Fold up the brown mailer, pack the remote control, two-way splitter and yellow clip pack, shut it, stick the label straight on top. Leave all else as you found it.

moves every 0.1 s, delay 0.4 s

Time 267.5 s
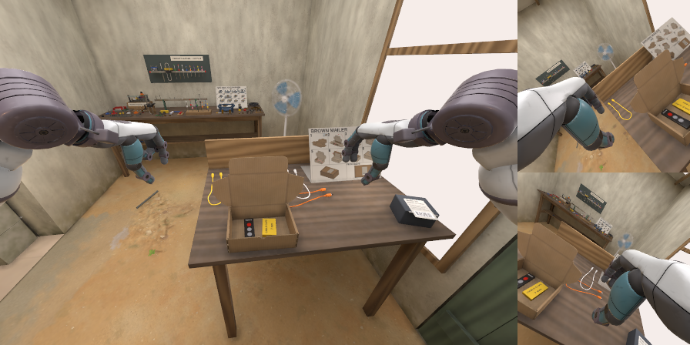C532 R567562360495597525482474595065t521515653i530601654m506600655e656579269 L432561357504597525485526404031t521477653i521407655m509446593e344570259 E500531

B502538481
B502539481
B502539481
B502539481
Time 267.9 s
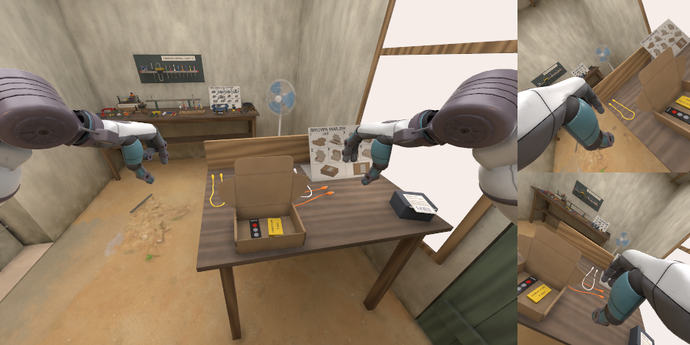C532 R567562360495597525482475595065t521515653i530601654m506600655e655579268 L432561357504597525485525404031t521477653i521407655m509446593e342570260 E500531

B502540481
B501540481
B501540481
B502539481
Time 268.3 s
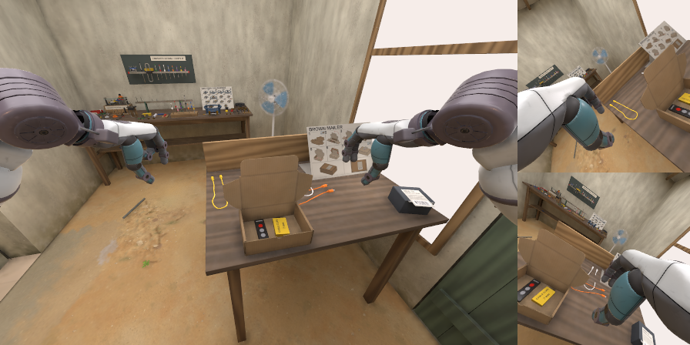C532 R567562360495597525482475595065t521515653i530601654m506600655e655579268 L432561357504597525485525404031t521477653i521407655m509446593e343570260 E500531

B502539481
B502538482
B501537482
B501536483
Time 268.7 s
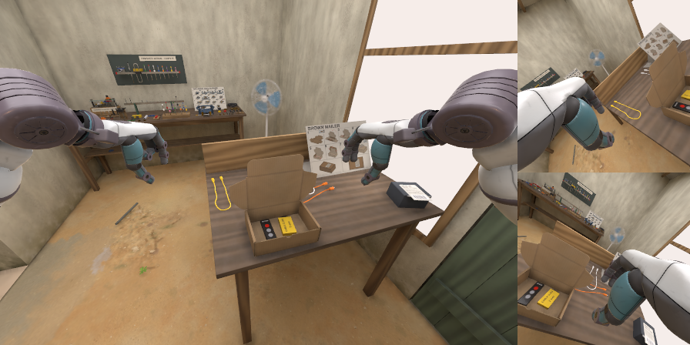C532 R567562360495597525482474595065t521515653i530601654m506600655e655579268 L432561357504597525485526405031t521477653i521407655m509446593e343570260 E500531

B501535483
B502534484
B502532485
B501530486
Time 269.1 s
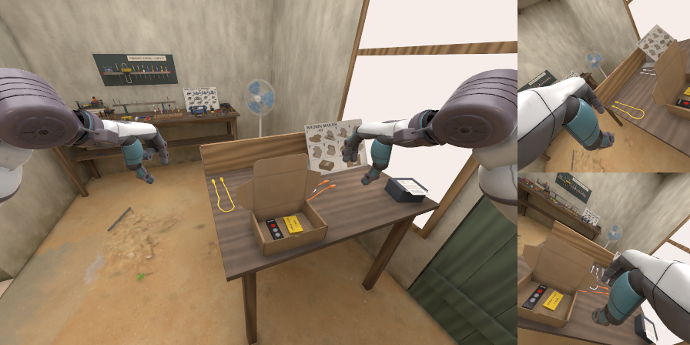C532 R567562360495597525482475595065t521515653i530601654m506600655e655579268 L432561357504597525485525404031t521477653i521407655m509446593e343570260 E500531

B501528486
B501526487
B501524488
B501522489
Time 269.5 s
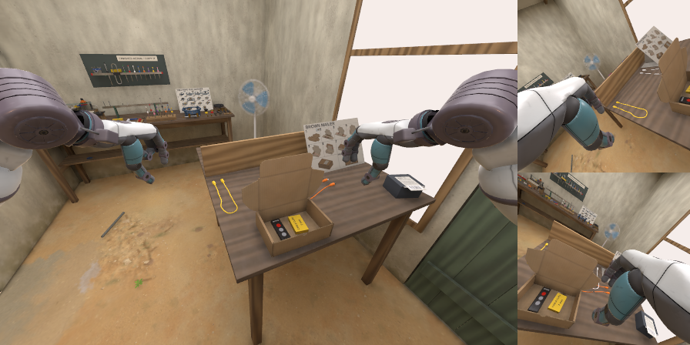C532 R567562360495597525482475595065t521515653i530601654m506600655e655579268 L432561357504597525485525404031t521477653i521407655m509446593e343570259 E500531

B500520491
B500517492
B501515493
R501500499 B501512494
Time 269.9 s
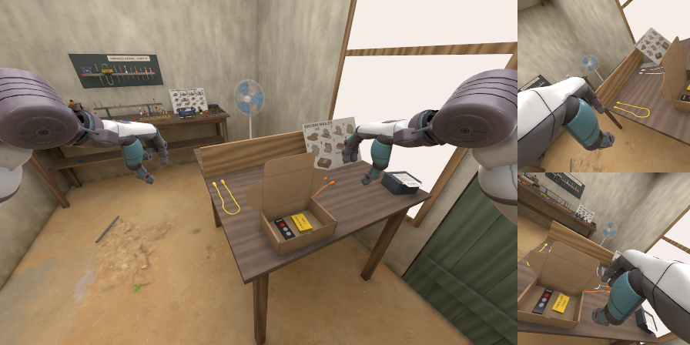C532 R567562360495597525482475595065t521515653i530601654m506600655e655579268 L432561357504597525485526404031t521477653i521407655m509446593e343570260 E500531

B500509495
B500507497
B500504498
hold
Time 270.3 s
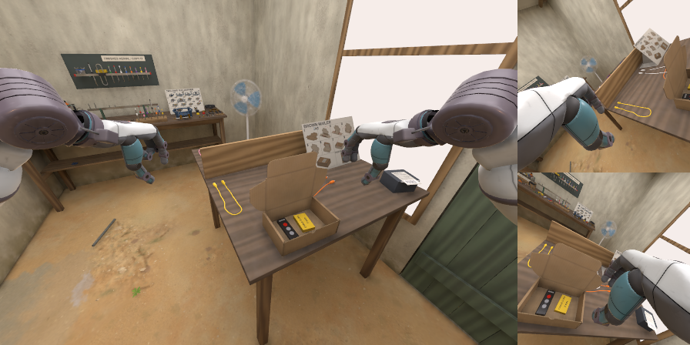C532 R567562360495597525482475595065t521515653i530601654m506600655e656579268 L432561357504597525485526404031t521477653i521407655m509446593e343570259 E500531

B500502499
B501505498
B502509496
B502512494
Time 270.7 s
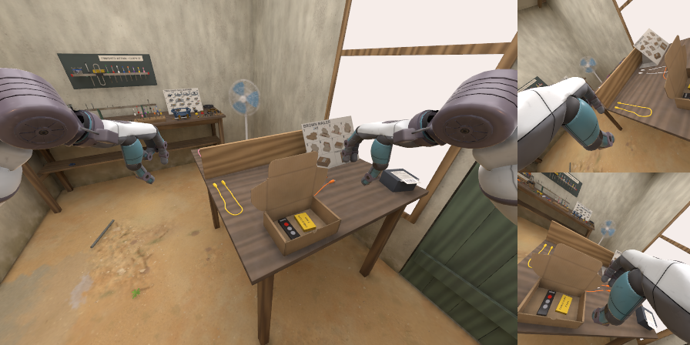C532 R567562360495597525482475595065t521515653i530601654m506600655e655579268 L432561357504597525485526404031t521477653i521407655m509446593e343570260 E500531

B502516492
B503519491
B504522490
B505524488
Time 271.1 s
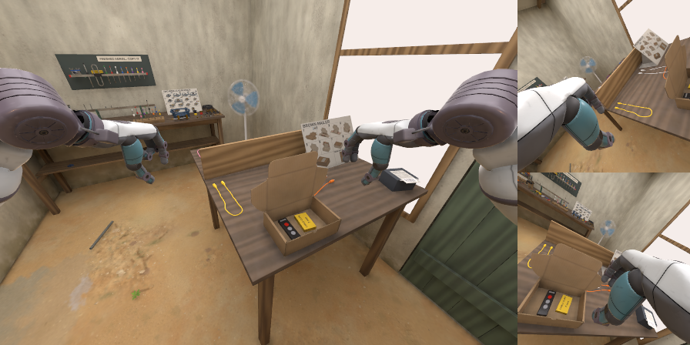C532 R567562360495597525482475595065t521515653i530601654m506600655e655579268 L432561357504597525485526404031t521477653i521407655m509446593e342570260 E500531

B505526486
B505529486
B506531485
B506533484
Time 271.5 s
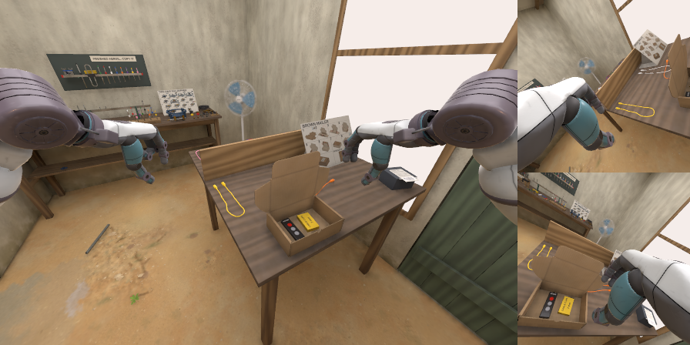C532 R567562360495597525482475595065t521515653i530601654m506600655e656579268 L432561357504597525485526405031t521477653i521407655m509446593e343570259 E500531

B506535482
B507537482
B507538481
B507538481
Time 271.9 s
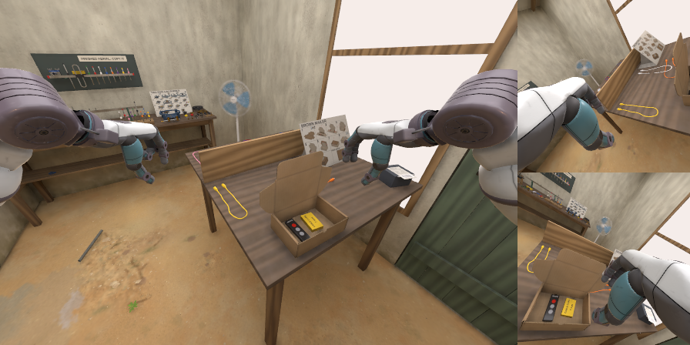C532 R567562360495597525482474595065t521515653i530601654m506600655e655579268 L432561357504597525485526405031t521477653i521407655m509446593e342570260 E500531

B507538481
B507539481
B507539481
B508539481
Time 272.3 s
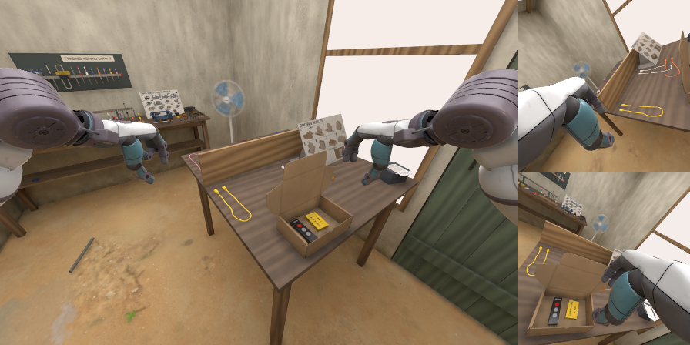C532 R567562360495597525482475595065t521515653i530601654m506600655e655579268 L432561357504597525485525404031t521477653i521407655m509446593e343570260 E500531

B508538481
B507537482
B506536482
B506534483
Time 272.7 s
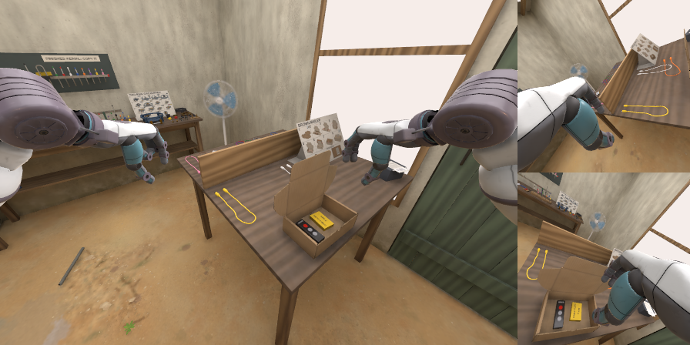C532 R567562360495597525482474595065t521515653i530601654m506600655e657579269 L432561357504597525485526405031t521477653i521407655m509446593e344570258 E500531

B506532484
B506530485
B505528486
B505526487
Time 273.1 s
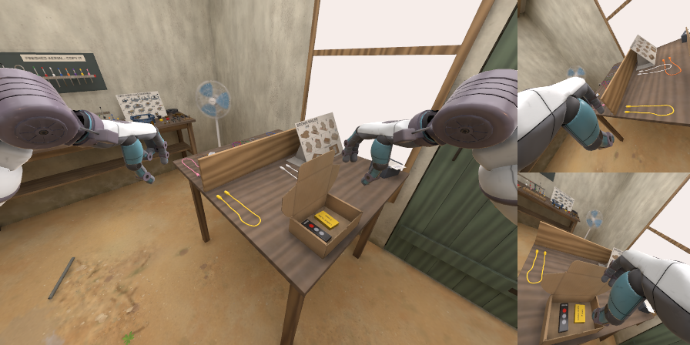C532 R567562360495597525482475595065t521515653i530601654m506600655e655579268 L432561357504597525485525404031t521477653i521407655m509446593e343570260 E500531

B504523489
B503520490
B503517492
B503514493
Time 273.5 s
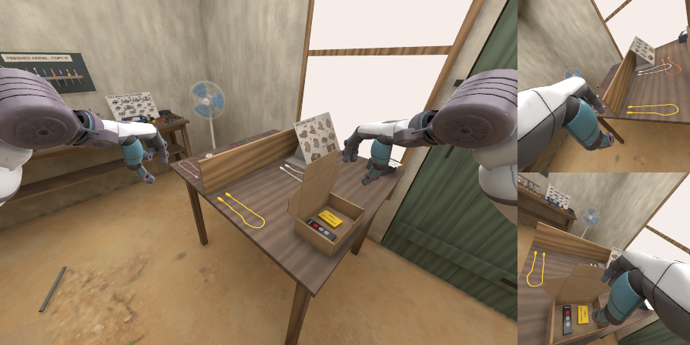C532 R567562360495597525482475595065t521515653i530601654m506600655e655579268 L432561357504597525485525404031t521477653i521407655m509446593e343570260 E500531

B502510495
B501507496
hold
B500502499
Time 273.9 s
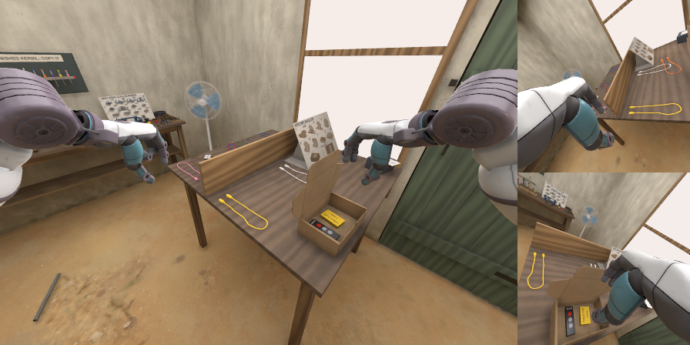C532 R567562360495597525482475595065t521515653i530601654m506600655e656579268 L432561357504597525485526404031t521477653i521407655m509446593e343570259 E500531

B501502500
B501503499
B502505497
B503507496
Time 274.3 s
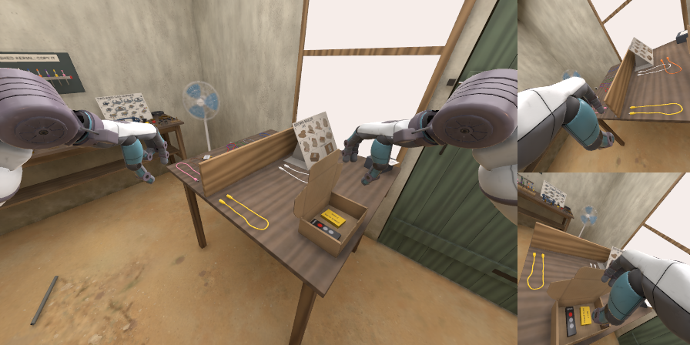C532 R567562360495597525482475595065t521515653i530601654m506600655e655579268 L432561357504597525485526404031t521477653i521407655m509446593e342570260 E500531

B504508496
B504510495
B505511494
B506513493
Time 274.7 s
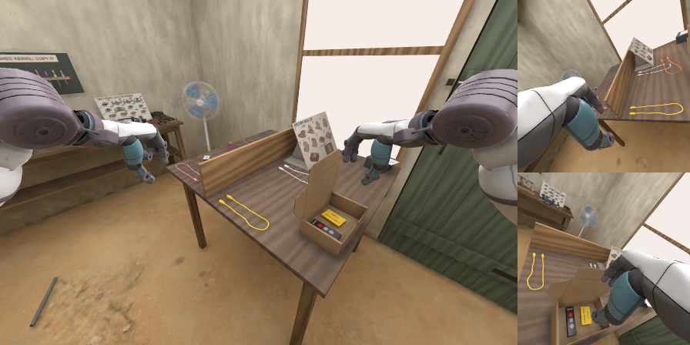C532 R567562360495597525482475595065t521515653i530601654m506600655e655579268 L432561357504597525485526405031t521477653i521407655m509446593e342570260 E500531

B506515493
B507516492
B508517491
B509519490
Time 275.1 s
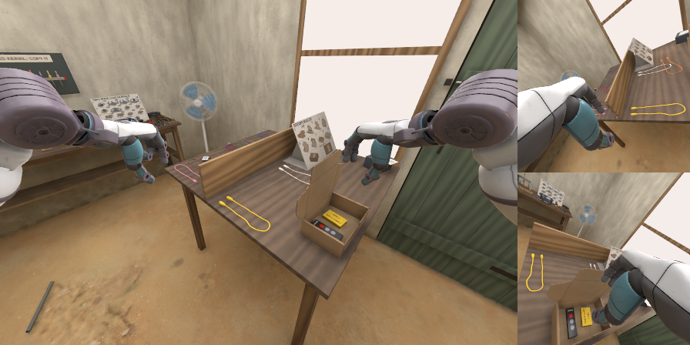C532 R567562360495597525482475595065t521515653i530601654m506600655e655579268 L432561357504597525485526405031t521477653i521407655m509446593e342570260 E500531

B509521489
B509522489
B510523488
B511525487
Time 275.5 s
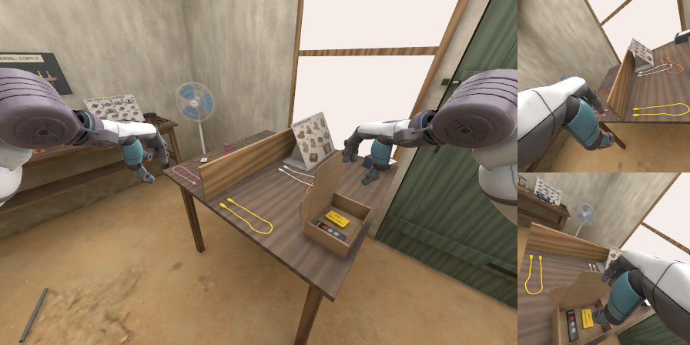C532 R567562360495597525482475595065t521515653i530601654m506600655e656579268 L432561357504597525485526405031t521477653i521407655m509446593e343570259 E500531

B512526486
B512527486
B513529486
B513530485
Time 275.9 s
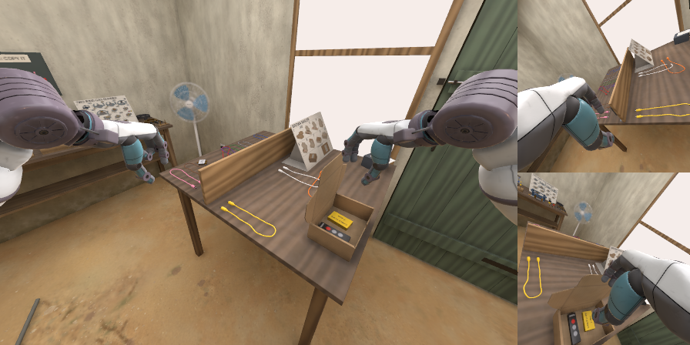C532 R567562360495597525482474595065t521515653i530601654m506600655e655579268 L432561357504597525485526405031t521477653i521407655m509446593e342570260 E500531

B514531484
B514532483
B515533483
B515533483
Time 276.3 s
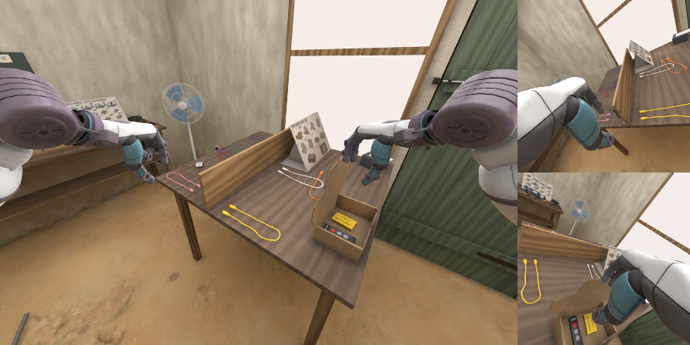C532 R567562360495597525482475595065t521515653i530601654m506600655e655579268 L432561357504597525485526404031t521477653i521407655m509446593e342570260 E500531

B516534482
B516536481
B516537481
B517537481
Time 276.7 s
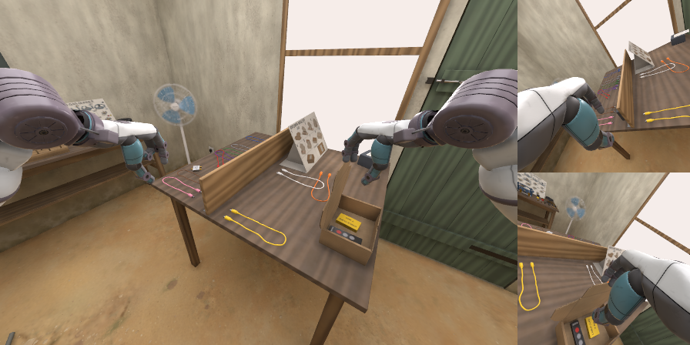C532 R567562360495597525482475595065t521515653i530601654m506600655e655579268 L432561357504597525485526404031t521477653i521407655m509446593e342570260 E500531

B517537481
B517538480
B518539480
B518539480
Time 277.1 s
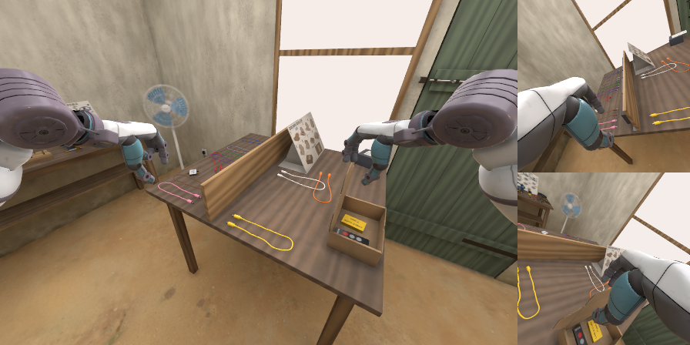C532 R567562360495597525482474595065t521515653i530601654m506600655e655579268 L432561357504597525485526404031t521477653i521407655m509446593e343570260 E500531

B518540479
B518540479
B518540479
B518541479
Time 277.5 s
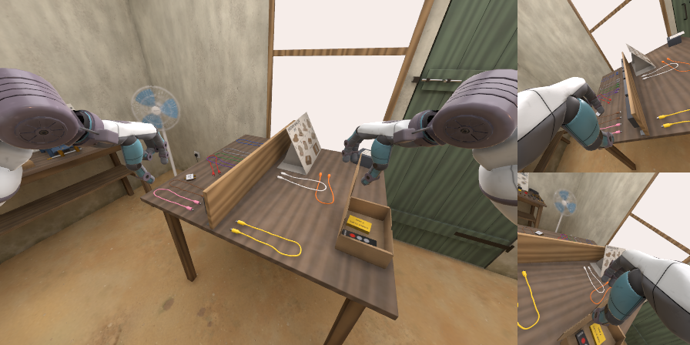C532 R567562360495597525482474595065t521515653i530601654m506600655e655579268 L432561357504597525485526404031t521477653i521407655m509446593e342570260 E500531

B519541479
B519541479
B518541479
B518541479
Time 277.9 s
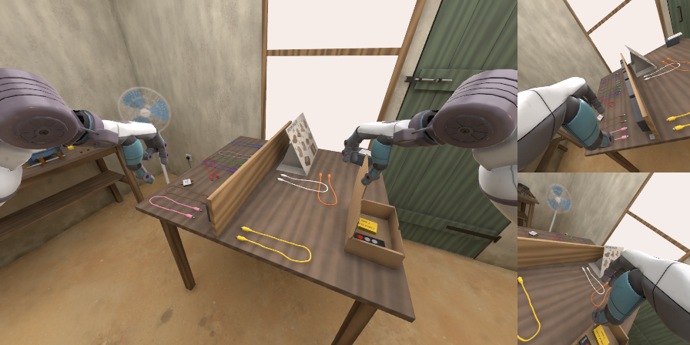C532 R567562360495597525482474595065t521515653i530601654m506600655e657579268 L432561357504597525485526404031t521477653i521407655m509446593e344570258 E500531

B519540479
B519540479
B518540479
B518540479
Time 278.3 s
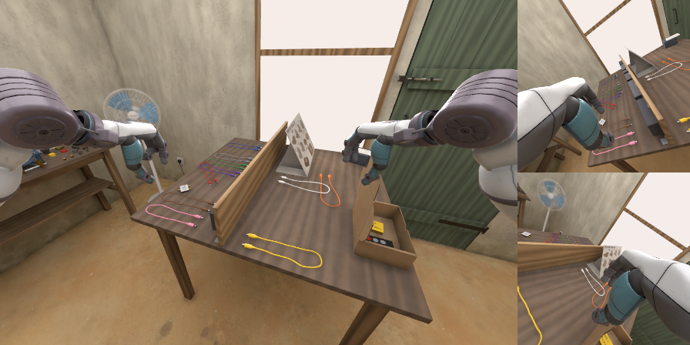C532 R567562360495597525482475595065t521515653i530601654m506600655e657579268 L432561357504597525485526404031t521477653i521407655m509446593e344570258 E500531

B518539480
B517539480
B517539480
B517538480
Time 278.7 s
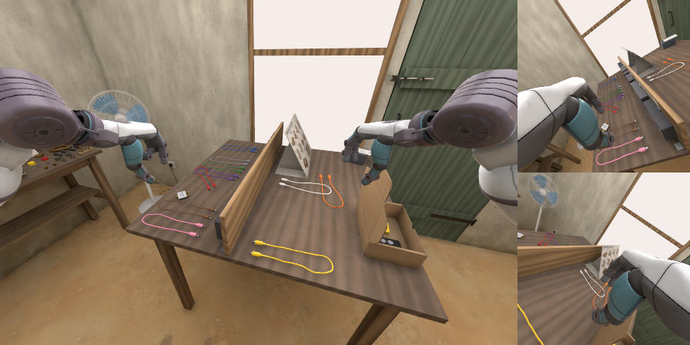C532 R567562360495597525482475595065t521515653i530601654m506600655e655579268 L432561357504597525485525404031t521477653i521407655m509446593e343570260 E500531

B517537481
B517536481
B516536481
B516535482
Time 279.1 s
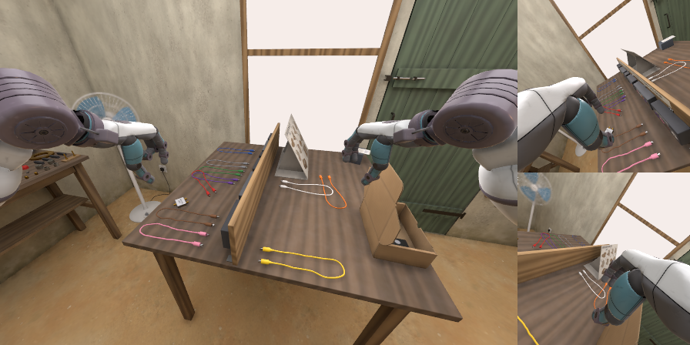C532 R567562360495597525482474595065t521515653i530601654m506600655e655579268 L432561357504597525485526404031t521477653i521407655m509446593e343570260 E500531

B515534483
B515533483
B514532483
B514531484
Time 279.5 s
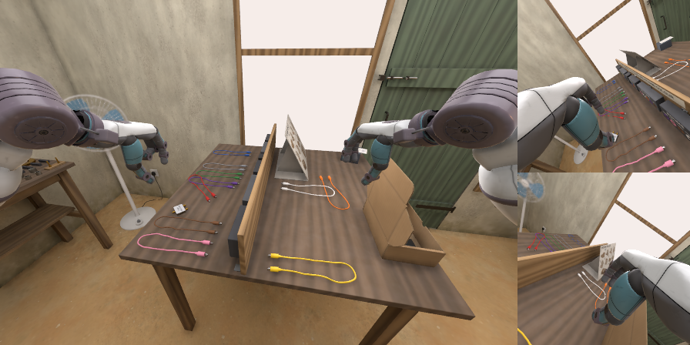C532 R567562360495597525482475595065t521515653i530601654m506600655e657579268 L432561357504597525485526404031t521477653i521407655m509446593e344570258 E500531

B513530485
B513529485
B512528485
B512526486
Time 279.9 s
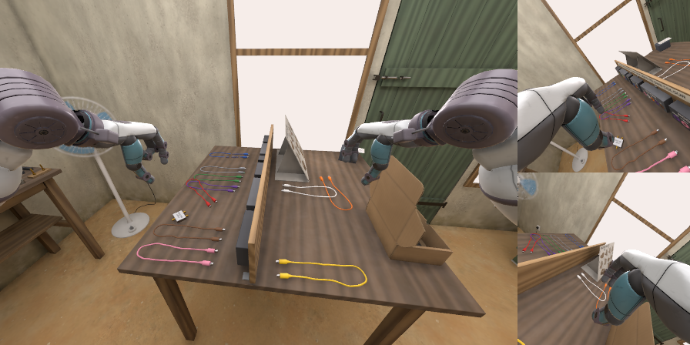C532 R567562360495597525482475595065t521515653i530601654m506600655e656579268 L432561357504597525485525404031t521477653i521407655m509446593e344570258 E500531

B511525487
B511524488
B510522489
B509521489
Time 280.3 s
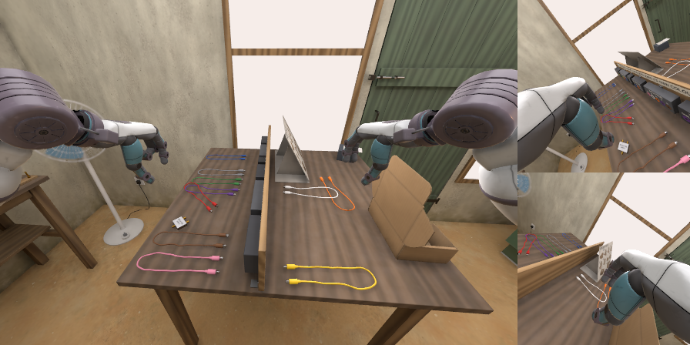C532 R567562360495597525482475595065t521515653i530601654m506600655e655579268 L432561357504597525485526404031t521477653i521407655m509446593e343570260 E500531

B508520490
B508518491
B508516492
B507515492
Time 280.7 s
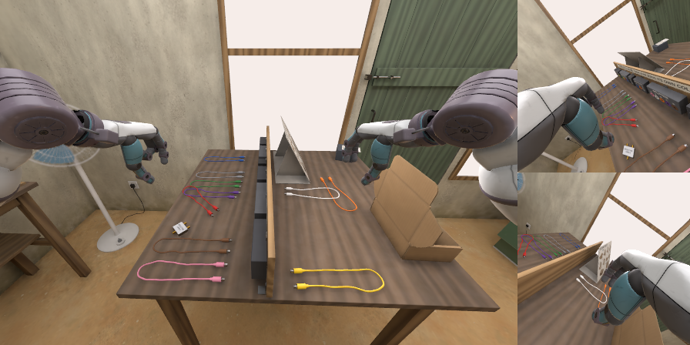C532 R567562360495597525482475595065t521515653i530601654m506600655e655579268 L432561357504597525485525404031t521477653i521407655m509446593e343570260 E500531

B506514493
B505512494
B504510495
B504508495
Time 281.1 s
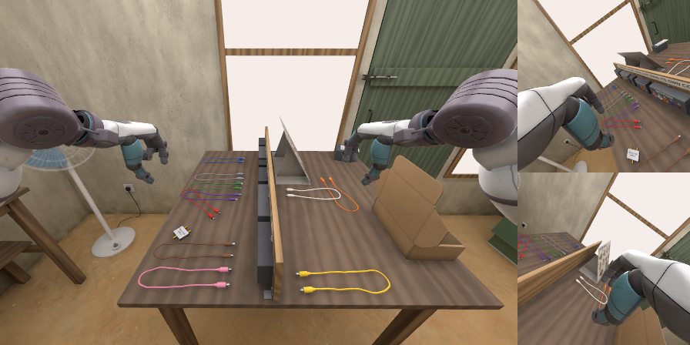C532 R567562360495597525482475595065t521515653i530601654m506600655e656579268 L432561357504597525485525404031t521477653i521407655m509446593e343570259 E500531

B503507496
B502506497
hold
B501502499
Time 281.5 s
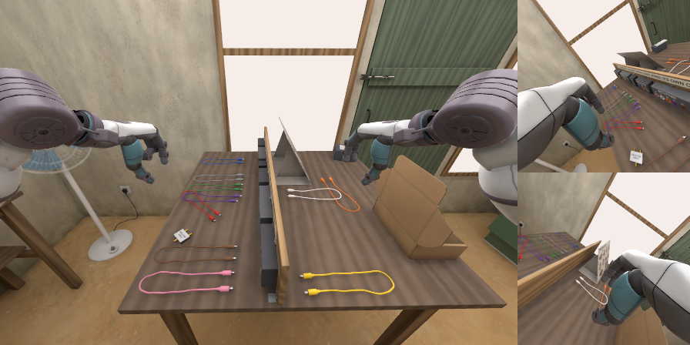C532 R567562360495597525482475595065t521515653i530601654m506600655e655579268 L432561357504597525485526405031t521477653i521407655m509446593e343570260 E500531

hold
hold
hold
hold
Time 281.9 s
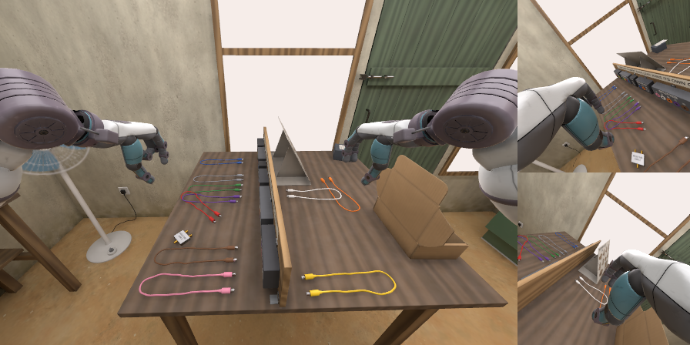C532 R567562360495597525482475595065t521515653i530601654m506600655e655579268 L432561357504597525485526405031t521477653i521407655m509446593e343570260 E500531

hold
Lt500501500i500499500m500500501
Lt500507501i501491502m499499512
Lt500520502i502482502m498490535
Lt500529500i504475500m497458555
Lt501524498i507475497m497435546
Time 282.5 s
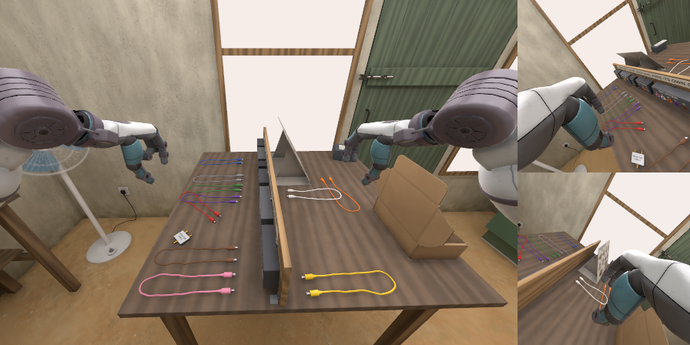C532 R567562360495597525482475595065t521515653i530601654m506600655e655579268 L432561357504597525485526404031t521477653i521407655m509446593e343570260 E500531

Lt501517496i506482497m499443523
hold
Lm501483500
hold
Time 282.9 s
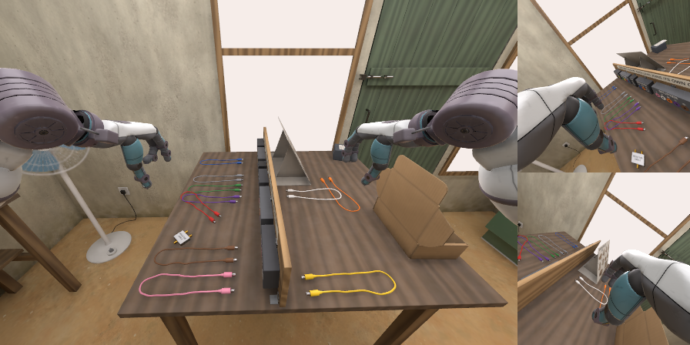C532 R567562360495597525482475595065t521515653i530601654m506600655e655579268 L432561357504597525485526404079t521502655i525383656m506422643e342570260 E500531

hold
hold
L499509502499506501500t500490502i500503501m500503500
L498518504498513502500t500487501i500507501m500507499
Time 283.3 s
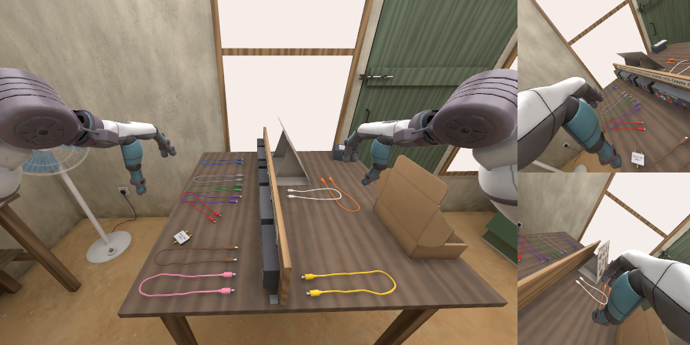C532 R567562360495597525482475595065t521515653i530601654m506600655e655579268 L432561357504597525485526404119t522514652i530370653m506373655e342570260 E500531

L497523506498516502500t500485501i500510501m500510499
L496524506498517502500t499488500i500510500m500510500
L497524506497517502500t499494500i500509500m500510500
L497523506497517502500t500494500i500510500m500511500
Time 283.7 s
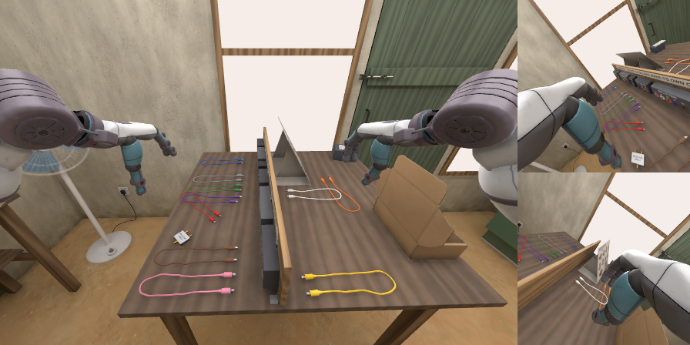C532 R567562360495597525482475595065t521515653i530601654m506600655e655579268 L431564358504597524479524405117t522509653i529372654m506372655e341571257 E500531

L498524506497517502500t500497500i501500500m499500500
L498524506498517502500t500490500i500503500m500501500
L498524506498517502500t500499500i500501500m500502500
L497525505497517503500i500504500m500505500
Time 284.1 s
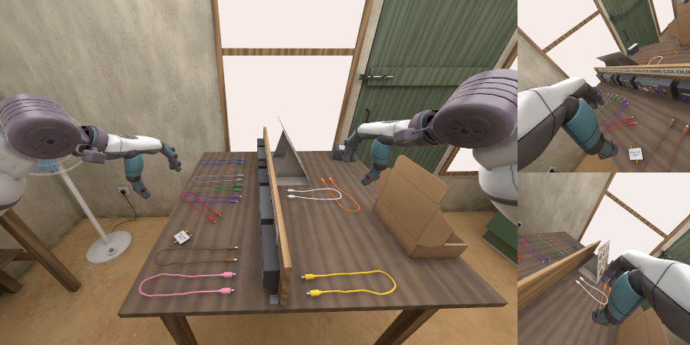C532 R567562360495597525482475595065t521515653i530601654m506600655e655579268 L430575360506598518451519415087t521494653i529387655m506387654e341573254 E500531

L497524505497517503500t500503500i500504500m500505500
L498524506497517503500t500495500i500503500m500501500
L498524506497517503500t500500501i500500499m500501500
L498524506497517503500t500501500i500501500m500501500
